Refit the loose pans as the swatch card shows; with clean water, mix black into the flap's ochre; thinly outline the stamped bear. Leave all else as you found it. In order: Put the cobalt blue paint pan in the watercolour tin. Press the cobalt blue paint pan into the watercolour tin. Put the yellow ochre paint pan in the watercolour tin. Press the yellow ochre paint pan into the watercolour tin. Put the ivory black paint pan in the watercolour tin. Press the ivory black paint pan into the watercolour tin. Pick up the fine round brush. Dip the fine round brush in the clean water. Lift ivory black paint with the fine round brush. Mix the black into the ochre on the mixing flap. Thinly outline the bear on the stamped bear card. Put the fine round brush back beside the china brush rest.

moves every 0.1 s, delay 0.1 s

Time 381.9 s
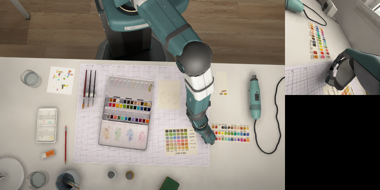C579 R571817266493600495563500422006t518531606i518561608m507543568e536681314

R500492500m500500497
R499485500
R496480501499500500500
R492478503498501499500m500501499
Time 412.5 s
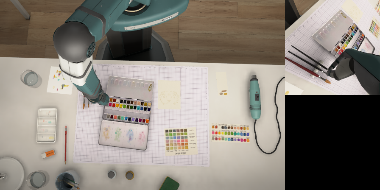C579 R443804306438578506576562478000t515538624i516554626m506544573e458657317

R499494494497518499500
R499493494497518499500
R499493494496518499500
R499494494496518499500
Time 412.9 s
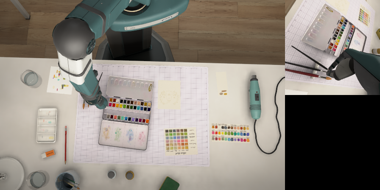C579 R443801305442579518568559457000t515538624i516554626m506544573e458655318

R499495495496518499500
R499495495496517499500
R499495495496517499500
R499496495495517499500
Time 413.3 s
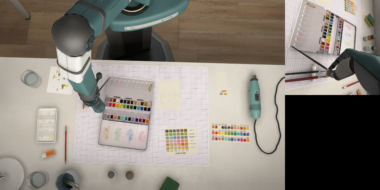C579 R443798303450582528554555437000t515538624i516554626m506544573e458652319

R498497495495517499500
R498497495494517499500
R499497495494517499500
R499498496494517498500
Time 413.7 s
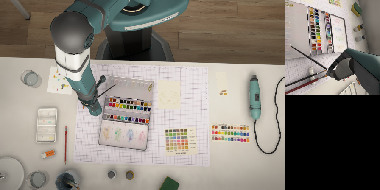C579 R442797301460585534536549421000t515538624i516554626m506544573e458651320

R498499497493517498500
R498500497493516498500
R499500497493516498500
R499500496492516498500
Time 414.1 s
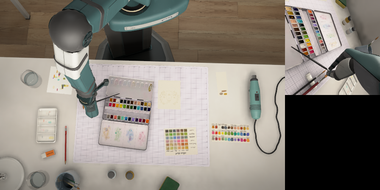C579 R442797299469589535518541411000t515538624i516554626m506544573e457651321

R498500496492516498500
R498500497492516498500
R499500497492516497500
R499500497492514497500
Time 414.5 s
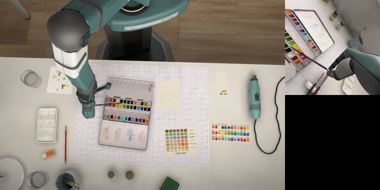C579 R442797297482594529493529404000t515538624i516554626m506544573e456651321

R499502498493511498500
R499508499496507499500
R499513500498503499500
R500509500
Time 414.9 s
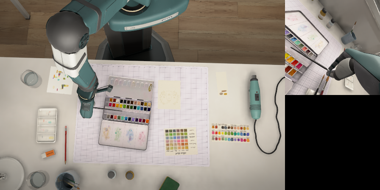C579 R442798296489597523478520404000t515538624i516554626m506544573e455653321

R500503500
R500500500500500500500
hold
R500500500
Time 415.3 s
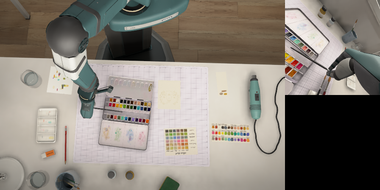C579 R442801296490597522477520405000t515538624i516554626m506544573e454656319

R500503500499502499500
R500505500499503499500
R500507500499502499500
R500508500
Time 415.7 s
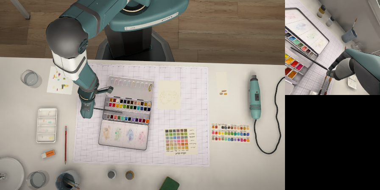C579 R442802296491597522475519405000t515538624i516554626m506544573e453657319

R500508501
R500507500
R500508500
R500507500
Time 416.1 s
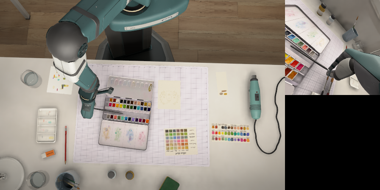C579 R442805296492597522474519405000t515538624i516554626m506544573e453660318

R500504500
hold
hold
hold
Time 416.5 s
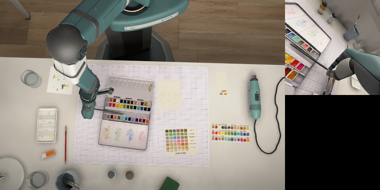C579 R442807296492597522474519405000t515538624i516554626m506544573e452662317

Rt500501500i500499500
Rt499500500i500499500
Rt500498500i500502500
Rt500496500i499504500
Rt500495500i499505500
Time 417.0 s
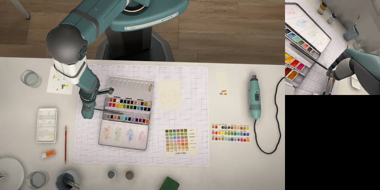C579 R442807296492597522474519405000t515537625i516555626m506543573e452662317

Rt500497500i499505500
Rm500500501
hold
hold
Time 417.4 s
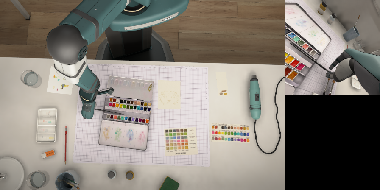C579 R442807296492597522474519405003t515533625i515560626m506544574e452662317

Ri500500499
hold
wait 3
R506502500498500500500
R512505499496500501500
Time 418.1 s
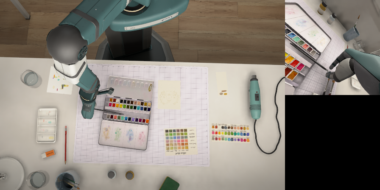C579 R442807296492597521474518405004t515533624i516560625m506544574e452662317

R515506499495499501500
R516506499494499501500
R516506499494499501500
R514505499495499501500
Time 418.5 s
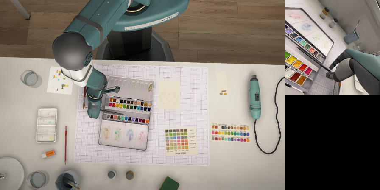C579 R448810295490599513475511404004t515533624i516560625m506544574e455666314

R508503499
R503501500499500500500
hold
hold
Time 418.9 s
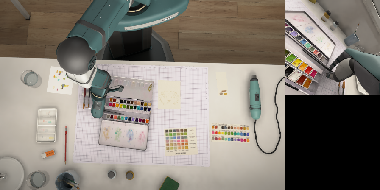C579 R451811295490599510475507403004t515533624i516560625m506544574e457669312

hold
hold
R500499499
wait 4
Rt500505500i500497501
hold
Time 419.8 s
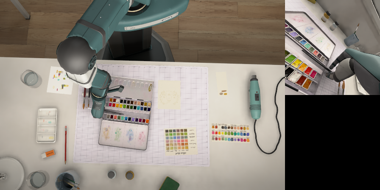C579 R451811295490599510476507403004t515533624i516560625m506544574e457668312

Rt500505500i500495500
Rt500505500i501493500
Rt500501500i500496500
Rt500501499i500498499m500500499
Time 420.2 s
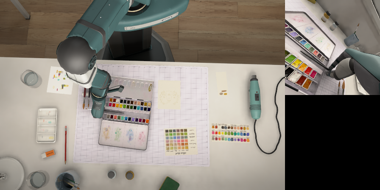C579 R451811295490599510476507403000t515538625i516557626m506544574e457668312

Ri500498498
Ri500501499
Ri500501499m500500499
hold
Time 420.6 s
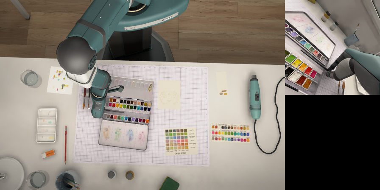C579 R451811295490599510476507403000t515536625i516553626m506544573e457668312

hold
R500495500
R500491500
R500489500
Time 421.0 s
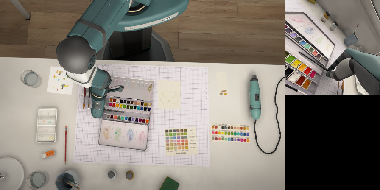C579 R451809295490599510476507403000t515535625i516553626m506544573e457668312

R500488500
R500488500
R500489500
R500493500
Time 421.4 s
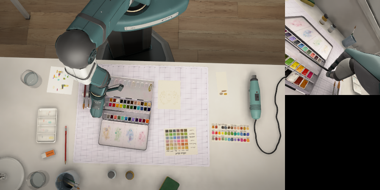C579 R451805295490599510476507403000t515535625i516553626m506544573e458662314

hold
hold
hold
R497497496498502499500
R493493492496505499500
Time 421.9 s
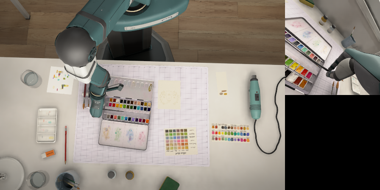C579 R451803295490599510476507403000t515535625i516553626m506544573e458661315

R488488487494509497500
R484483483492512496500
R481480480490514496500
R480480479490514495500
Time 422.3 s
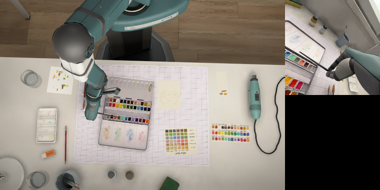C579 R448799290493600504466501406000t515535625i516553626m506544573e457657317

R480480479489514495500
R479480479489514495500
R479479478488513495500
R480480478488513495500
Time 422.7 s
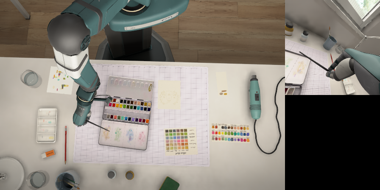C579 R438789279501599487444489418000t515535625i516553626m506544573e455653320

R479481478488512494500
R479482478488512494500
R479483478487512494500
R479485479487511494500
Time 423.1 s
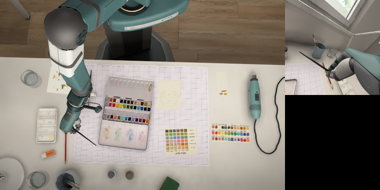C579 R430781268505595468429482432000t515535625i516553626m506544573e454651323

R479486478487511494500
R479487477486511493500
R479489477486510493500
R479491478486509493500
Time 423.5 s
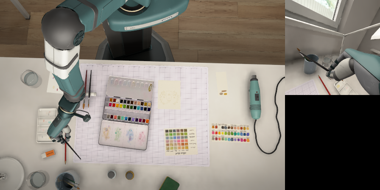C579 R421774258508586449416478450000t515535625i516553626m506544573e452652323

R478493478486509493500
R478494477486509493500
R478496477485508493500
R479497477485508492500
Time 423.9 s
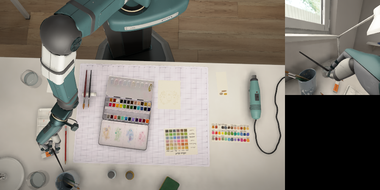C579 R412770247509572432408479466000t515535625i516553626m506544573e449658321

R479499477485507492500
R478500477485507492500
R478501477485506492500
R478501477485506492500
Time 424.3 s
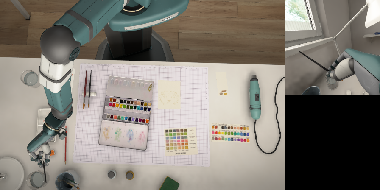C579 R403769235508554416403485481000t515535625i516553626m506544573e446668318

R478502477484505492500
R478502477484505492500
R479503478485504492500
R481506480487503493500
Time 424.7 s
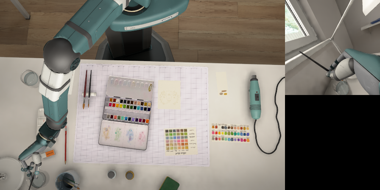C579 R394769224507532406401494491000t515535625i516553626m506544573e444681315

R487512488492502496500
R493517496496501498500
R497512501
hold
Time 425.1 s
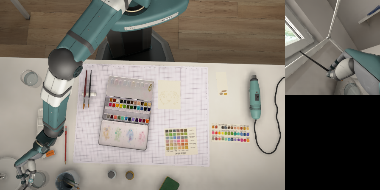C579 R388773218506519402400501494000t515535625i516553626m506544573e443694314

hold
hold
R502500509
R504499519500501500500
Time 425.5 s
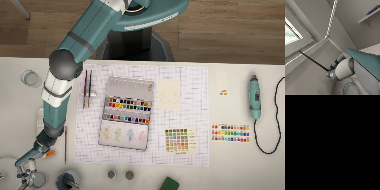C579 R388774218506519402400501494000t515535625i516553626m506544573e443695314

R506497532500502500500
R508497542500503500500
R510496547500503500500
R511496550500504500500
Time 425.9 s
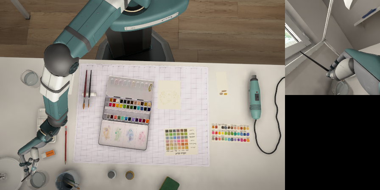C579 R390773232503519402400501497000t515535625i516553626m506544573e441687316

R510496551500504500500
R508497551500505500500
R506497551499505500500
R503497551499506500500
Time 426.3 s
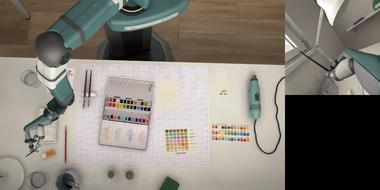C579 R393771254496520402400501504000t515535625i516553626m506544573e437678321

R499497551500507500500
R495497551500508500500
R491498551499509500500
R488499551499510500500
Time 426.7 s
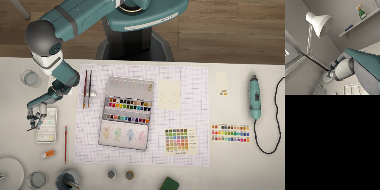C579 R393770274488519403401501512000t515535625i516553626m506544573e432674327

R485499550500510500500
R483499549500511500500
R480499548500511501500
R479499548500511501500
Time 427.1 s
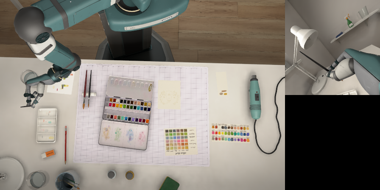C579 R386769298472519406404501528000t515535625i516553626m506544573e424674337

R478499548500512500500
R478499547500512500500
R479500545500511500500
R482503540500510500500
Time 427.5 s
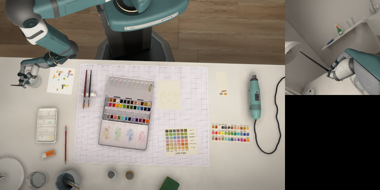C579 R377769319457519412410501544000t515535625i516553626m506544573e417674348

R488510527500507500500
R494515512
R498511504
hold
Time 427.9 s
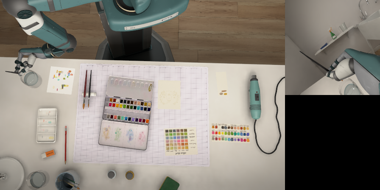C579 R371773330448519416415501553000t515535625i516553626m506544573e413678356

hold
R500500501
R500502500
R500509500
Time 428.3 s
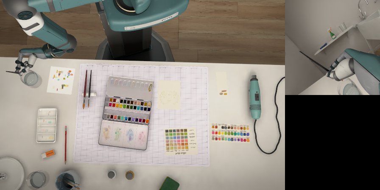C579 R371773331448519417415501553000t515535625i516553626m506544573e412679356

R500517500499500500500
R500525500
R501529499
R501526498
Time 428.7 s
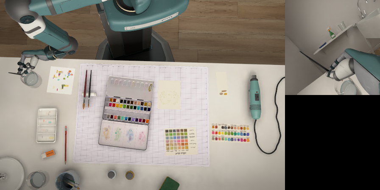C579 R371780331448518417415501553000t515535625i516553626m506544573e411686355

R501521497
R499516498500500500500
R497511499
R498505504
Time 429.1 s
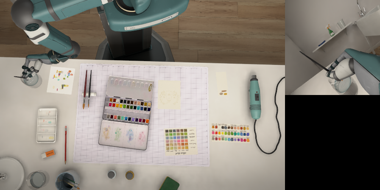C579 R371790330449518416415501552000t515535625i516553626m506544573e411696354

R500501508500502499500
R504500505500501499500
R506499498500499500500
R504496494
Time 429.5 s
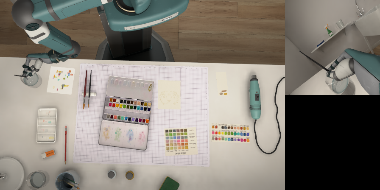C579 R371791331448518417415502553000t515535625i516553626m506544573e410697355

R500491493500499500500
R498481497
R498472500
R499467502
